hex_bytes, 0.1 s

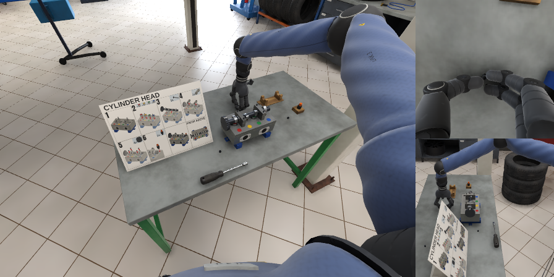R 175 714 865, 0 100 0, 45 0 -89, 2, tips 0 -14 158, 15 12 160, -15 9 159. Base. Head -12 49. Camera 1539, 0 76 65, 100 0 0

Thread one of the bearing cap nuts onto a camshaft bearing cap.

7FB80979D800800800FFF800800800800800800800800800800800800800800
